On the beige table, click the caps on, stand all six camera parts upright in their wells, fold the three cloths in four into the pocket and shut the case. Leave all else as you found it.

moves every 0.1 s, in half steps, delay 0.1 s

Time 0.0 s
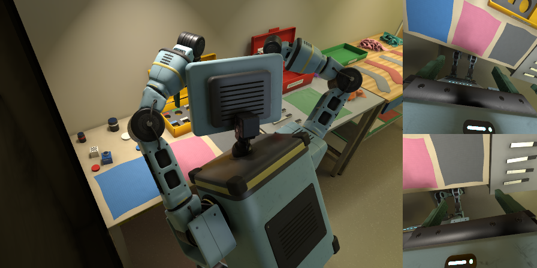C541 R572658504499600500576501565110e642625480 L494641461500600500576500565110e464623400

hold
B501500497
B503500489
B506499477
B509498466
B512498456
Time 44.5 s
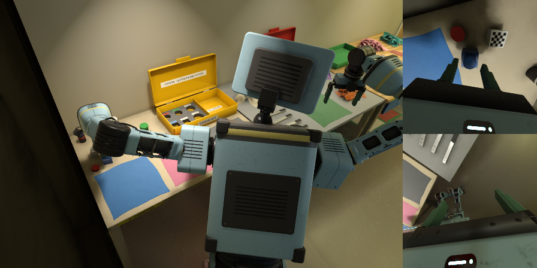C541 R654659491499600501600501491110e685624424 L398716464500600500484500599052e437636401

L500488500
hold
hold
L497500496500496502500
L493500493498492502500
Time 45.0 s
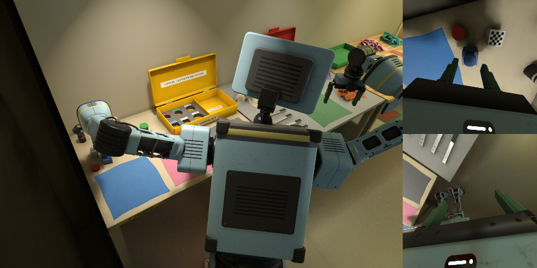C541 R654659491500600501600501491110e685624424 L398714464500600500483500599052e437636401

L490500485499486504500
L485500480499482506500
L480500475497476507500
L477502473495472509500
L477502471495470509500
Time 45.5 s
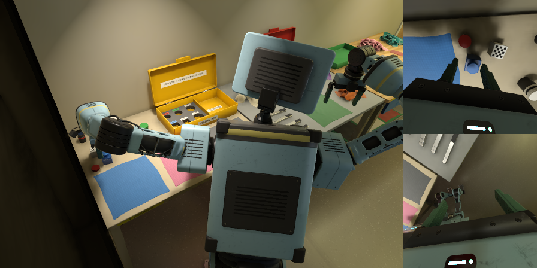C541 R654658491500600501600501491110e685624424 L393714458494600497464501593052e439633401

L477500471497472509500
L479506473497476509500
L484512478497480507500
L490514485499486504500
L492516491498492502500
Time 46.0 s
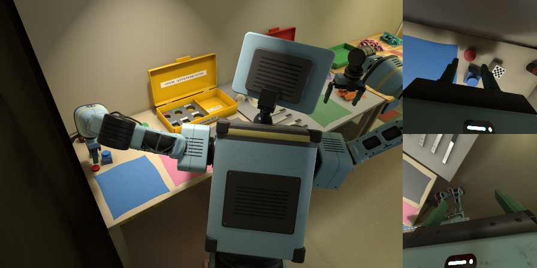C541 R654659491499600501600501491110e685624424 L388716451489599493445500584052e441630402

L497514496
L500512500500498500500
Le497508496
hold
hold
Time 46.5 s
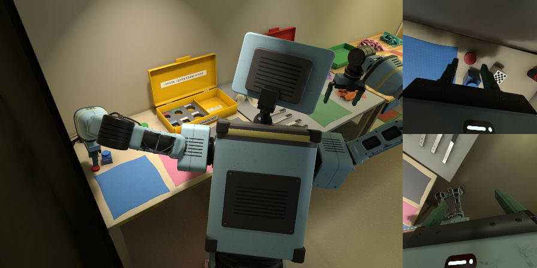C541 R654659491499600500600501491110e685625424 L388719451489599492443500582052e440632402

hold
L500504500500500500503
L500508500
L500512500500500500495
L498518500500500500493
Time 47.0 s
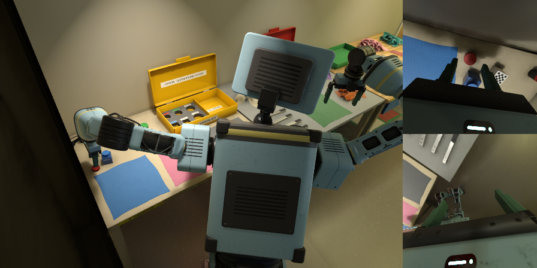C541 R654658491499600501600501491110e685625424 L388720451489599492444500583049e439632402

L498524502
L500528500
L500530500
L500528500
L500524500
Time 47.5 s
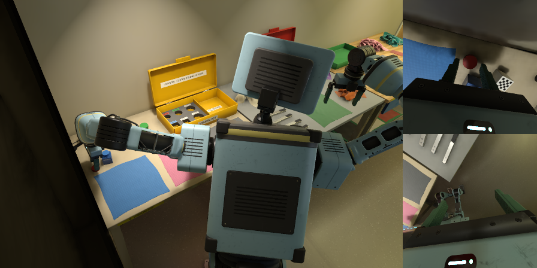C541 R654659491499600501600501491110e685625424 L388728451489599492444500583048e437634404

L500520500
L500514500
L500510500
hold
hold
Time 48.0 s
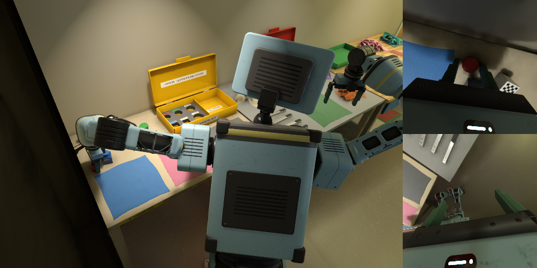C541 R654659491499600501600501491110e685625424 L388731451489599492444500583048e435636405

L500500500500500500460
L500500500500500500460
L500500500500500500460
L500500500500500500465
hold
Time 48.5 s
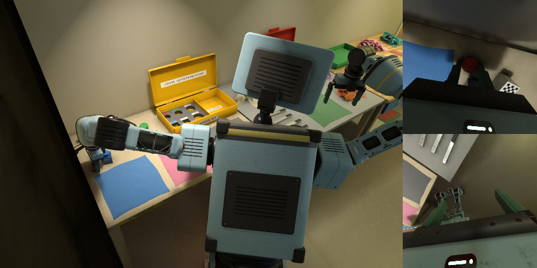C541 R654659491499600501600501491110e685625424 L388731451489599492444500583034e435636405

hold
L500492500
L500484500
L500474500
L500464502
L499456504
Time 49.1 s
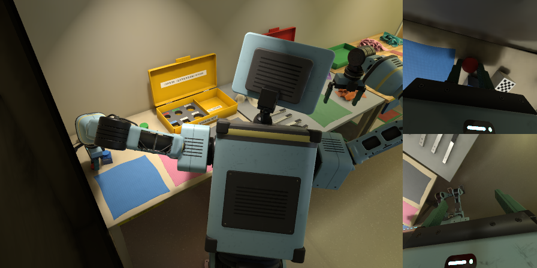C541 R654658491500600501600501491110e685625424 L388726451489599492444500583034e437634404

L495452507
L488458516
L482464527
L472476541
L466484552
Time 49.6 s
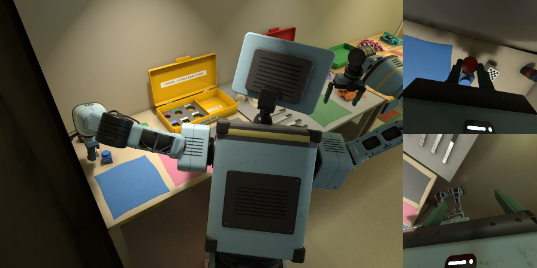C541 R654659491499600501600501491110e685625424 L384715457489599492443500582034e437632407

L464488554
L464490556
L464492554
L464494554
L464498552
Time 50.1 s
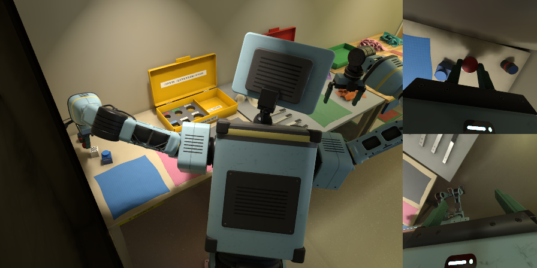C541 R654659491499600501600501491110e685625424 L374713473490599492443501582034e428638420

L466500552
L466500552
L466500552
L466500552500500502500
L468500552
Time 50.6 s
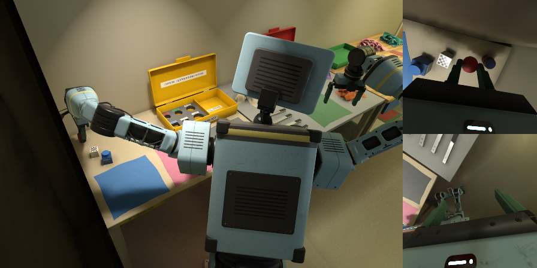C541 R654658491500600501600501491110e685625424 L364713487489599492443501582034e422646435

L471500545500502502500
L476502538
L482500527
L488500516
L495500509
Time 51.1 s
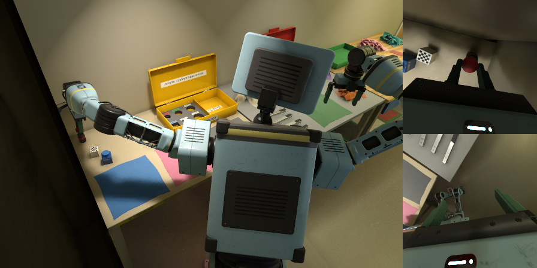C541 R654659491500600501600501491110e685625424 L358713496489599492444500583034e420654446

hold
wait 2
L500500500
L498504500
L498508500
L498512500
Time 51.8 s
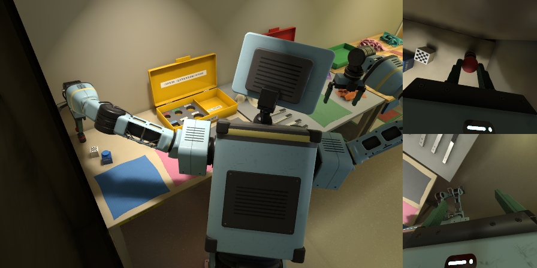C541 R654659491499600501600501491110e685625424 L358714496489599492444500583034e419655446

L498514500
L498514500
L498512500
L498512500
L500510500
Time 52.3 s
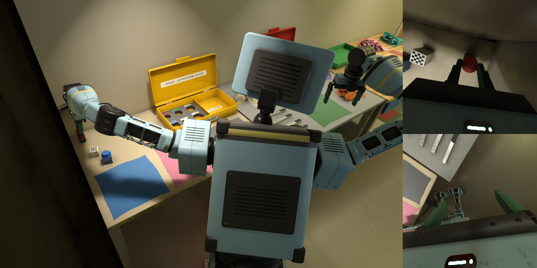C541 R654659491499600501600501491110e685625424 L358717496489599492444500583034e419657446

L500508500
L500508500
L500508500
L500508500
L500508500
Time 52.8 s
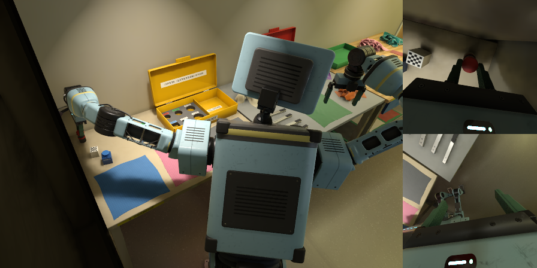C541 R654659491499600501600501491110e685625424 L358719496489599492444500583034e419657446

L500508500
L500510500
L500508500
L500508500
hold
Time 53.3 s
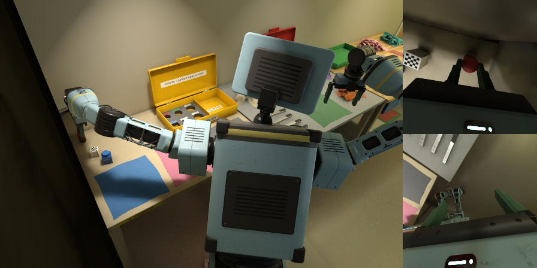C541 R654659491499600501600501491110e685625424 L358721496488599492444500583034e418658446

L500508500
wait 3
L500506500
L500502500
L500498500
L500492500
L500490500
L500492500
hold
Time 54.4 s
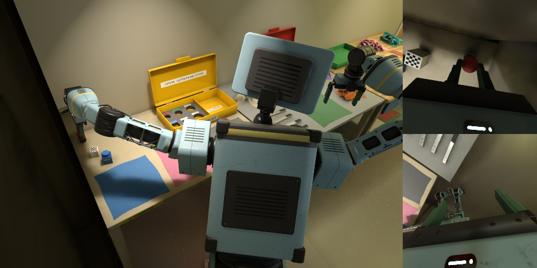C541 R654659491499600501600501491110e685625424 L358720496489599492444500583034e418658446

hold
hold
L500496500
L500494500
L500492500
L500490500
